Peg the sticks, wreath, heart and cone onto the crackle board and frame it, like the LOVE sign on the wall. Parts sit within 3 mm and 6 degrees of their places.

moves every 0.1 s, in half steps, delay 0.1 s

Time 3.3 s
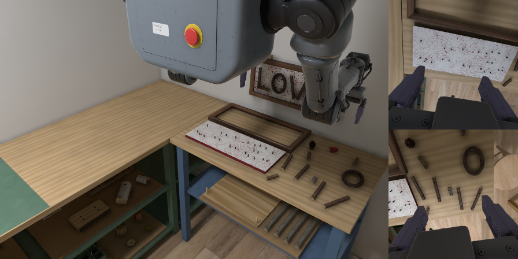C533 R641657506500600500576500435094e587604433 L544653583500600500576500435094e491607510

hold
L500500498
L493504493500502498500
L483510485499504496500
L471516475499506494500
L457522465499508492500
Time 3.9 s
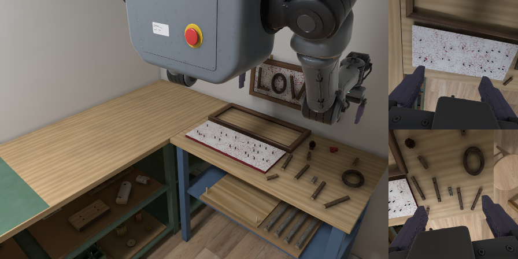C533 R641657506500600500576500435094e587604433 L542653582501600500575499434094e490608508

L438524458500508490500
L420524451501508492500
L403524444501508496500
L389524436500506498500
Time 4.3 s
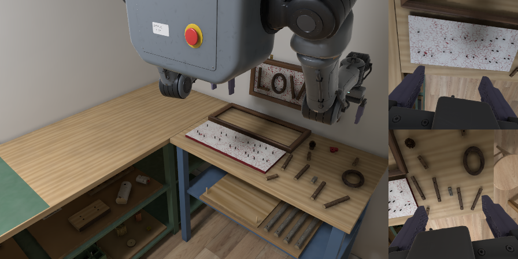C533 R641657506500600500576500435094e587604433 L529658573508600499570494429094e483615494

L378520430500504500500
L374514431501504504500
L374506433499504508500
L386500439500504510500
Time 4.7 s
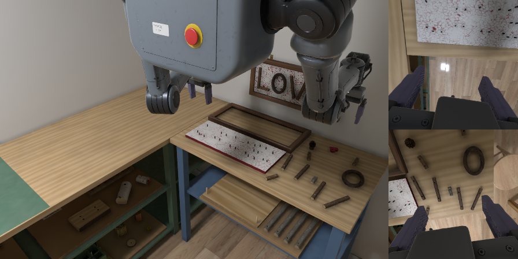C533 R641657506500600500576500435094e587604433 L502662558508600500567494426094e473618472

L403494448500502510500
L426492460499502508500
L455494474499502506500
L479498487501500504500
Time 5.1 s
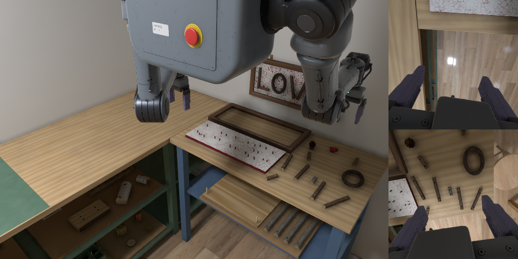C533 R641657506500600500576500435094e587604433 L479661546501600500566499425094e467617456

hold
hold
hold
hold
L500502500
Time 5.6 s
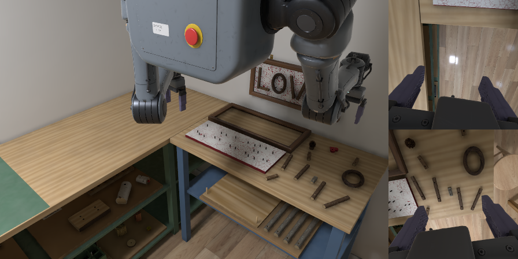C533 R641657506500600500576500435094e587604433 L478661545500600500566500425094e466616456

R500508500e500508500 L500508500e500508502
R500522500e500522500 L500520500e500522502
R500534500e500536500 L500534500e500536502
R500544500e500542500 L500544500e500542500
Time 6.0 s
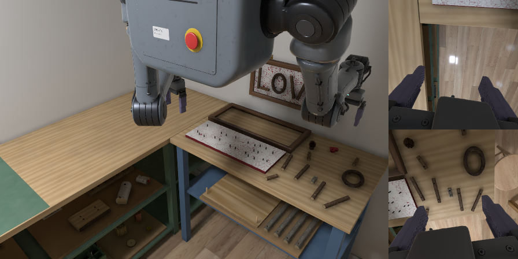C533 R641660506500600500576500435094e587606433 L478665545500600500566500425094e466619456

R500552500e500542500 L500552500e498542500
R500550500e500542500 L500552500e498540500
R500544500e500542500 L500544500e500540500
R500540500e500540500 L500538500e500540500
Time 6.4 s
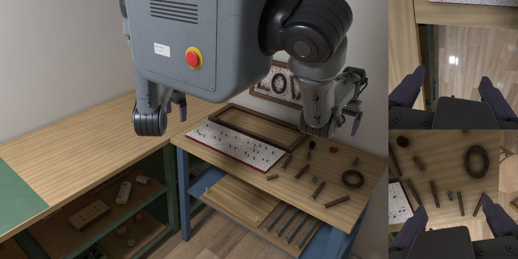C533 R641672506500600500576500435094e587618433 L478677545500600500566500425094e466630456

R500540500e500540500 L500538500e500540500
R500540500e500540500 L500540500e500540502
R500538500e500540500 L500540500e500540502
R500538500e500540500 L500540500e500540500
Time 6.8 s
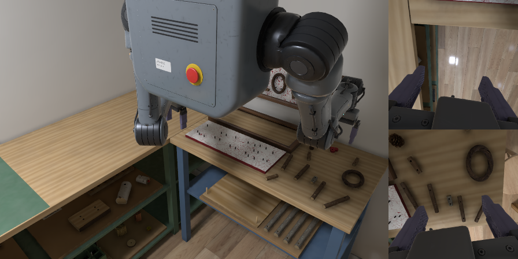C533 R641680506500600500576500435094e587624433 L478684545500600500566500425094e466637456

R500538500e500540500 L500538500e500540500
R500538500e500540500 L500538500e500540502
R500536500e500540500 L500536500e500540502
R500530500e500540500 L500530500e502540502
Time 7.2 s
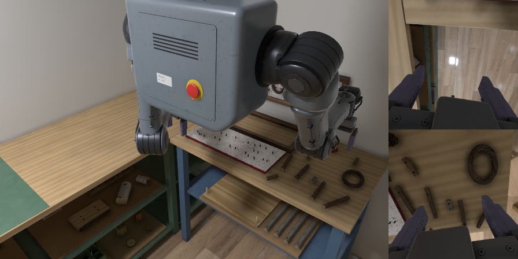C533 R641689506500600500576500435094e587633433 L478693545500600500566500425094e466646456

R500518500e500530500 L500518500e502532502
hold
hold
hold
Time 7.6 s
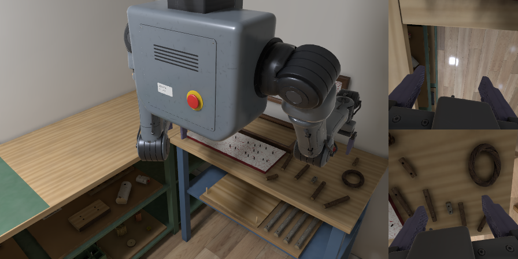C533 R641692506500600500576500435094e587640433 L478696545500600500566500425094e466652456

hold
hold
R496512478500506500492
R492524455500512500471
R488532433500516500500
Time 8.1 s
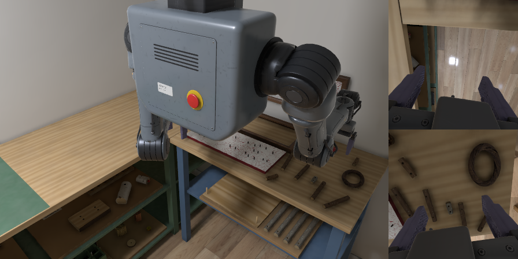C533 R641693504500600500575500433094e586640432 L478696545500600500566500425094e466652456

R487534425500522500460
R485540417500528500464
R484544411500532500500
R484544409500534500500
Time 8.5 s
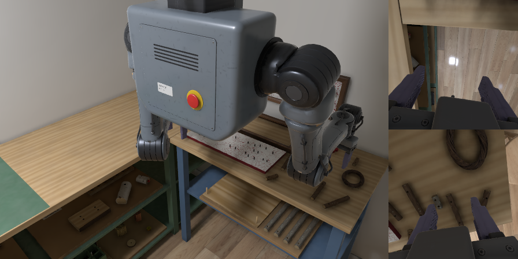C533 R637701486500600500560500420045e577650415 L478696545500600500566500425094e466652456

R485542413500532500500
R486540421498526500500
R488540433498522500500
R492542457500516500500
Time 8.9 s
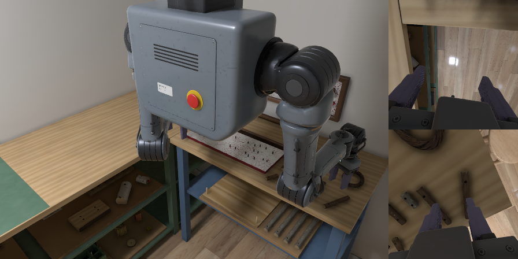C533 R634710469500600500543500410044e570653406 L478696545500600500566500425094e466652456

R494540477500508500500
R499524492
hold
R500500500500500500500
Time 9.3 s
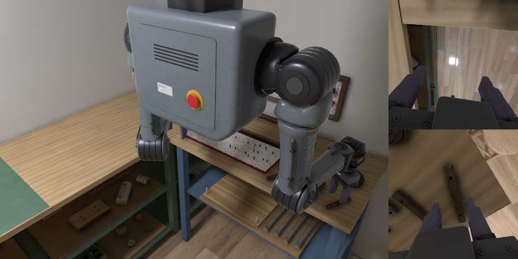C533 R633717463500600500535500406044e566653402 L478696545500600500566500425094e466652456

hold
R500498498
R505482493500496500500
R511470482500492500500
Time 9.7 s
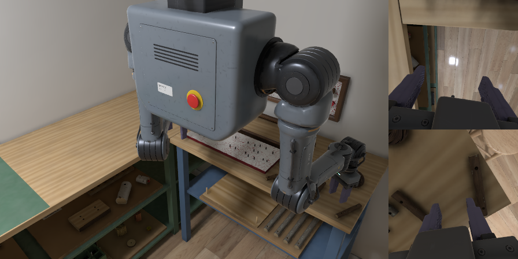C533 R633717462500600500535500406044e566653402 L478696545500600500566500425094e466652456

R522480462500486500500
R527498446500484500500
R523518455500486500500
R514530473500490500500
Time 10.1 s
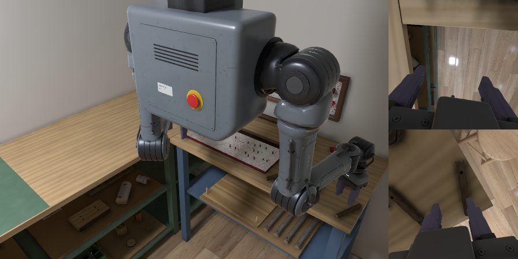C533 R637713455500600500544500410044e565654400 L478696545500600500566500425094e466652456

R506522489
hold
hold
hold
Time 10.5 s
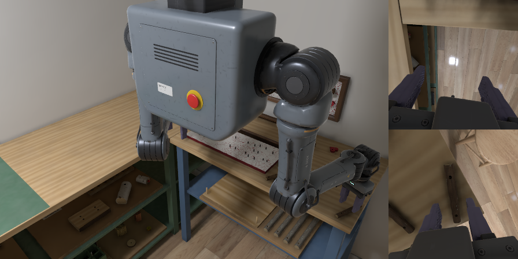C533 R639717451500600500548500412044e565654400 L478696545500600500566500425094e466652456

R504514501500504500500
R509530503500508500479
R509534503500508500500
R504532501
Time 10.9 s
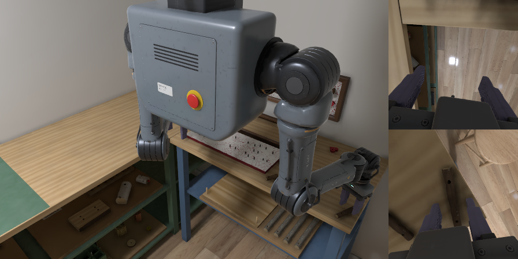C533 R640722451500600500544500410044e566653401 L478696545500600500566500425094e466652456

R502520502
hold
hold
R500500500500500500477
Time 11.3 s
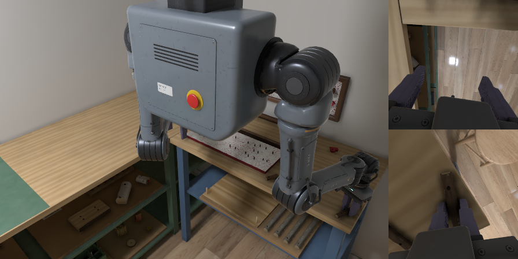C533 R640725452500600500543500410023e567653402 L478696545500600500566500425094e466652456

hold
hold
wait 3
R500476500
R500452500
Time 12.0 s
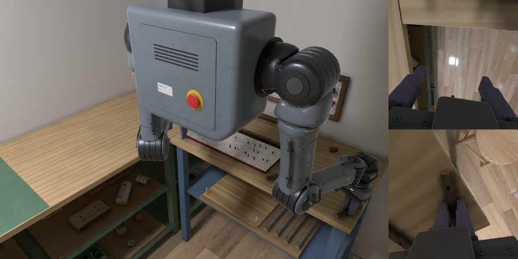C533 R640725452500600500543500410014e567653402 L478696545500600500566500425094e466652456

R500440500
R500440500
R500462500
R500488500
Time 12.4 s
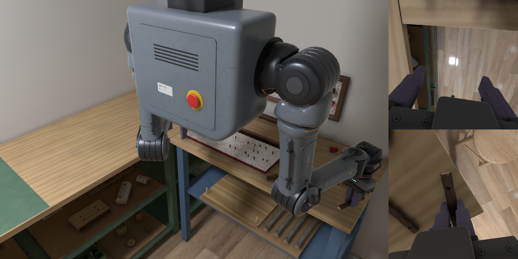C533 R640712452500600500543500410014e566653400 L478696545500600500566500425094e466652456

hold
hold
hold
Le490500502
Le480500502
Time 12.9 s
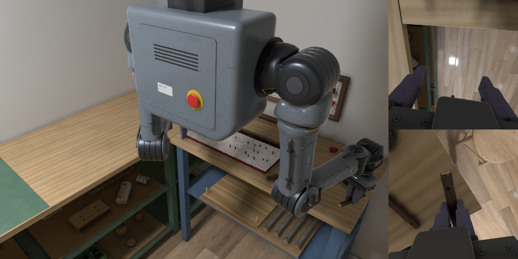C533 R640711452500600500543500410014e566653400 L478696545500600500566500425094e465652456

hold
Le488500502
hold
hold
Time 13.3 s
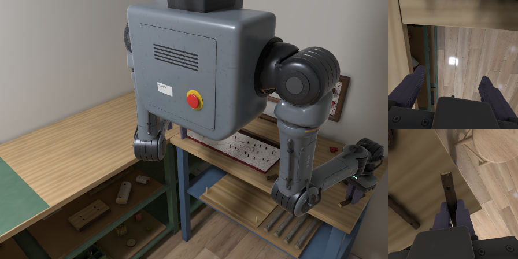C533 R640712452500600500543500410014e566653400 L478696545500600500566500425094e463652456

hold
hold
B500503504
B501510512
B502518524
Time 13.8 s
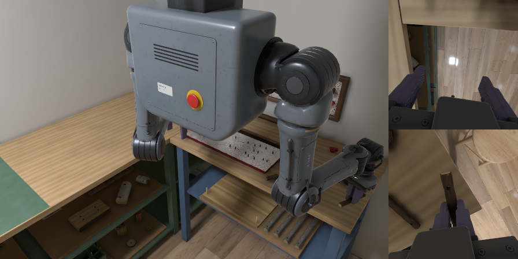C533 R640711452500600500544500410014e566653401 L478696545500600500566500425094e462652457

B503527535
B503535545
B503542554
B503547562
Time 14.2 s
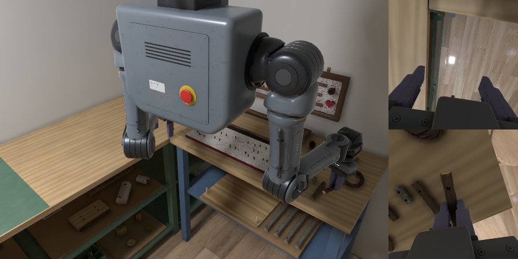C533 R629711474500600500553500415014e560653415 L458696550500600500573500432094e451652460

B503552569
B503556573
B503558575
B503559577
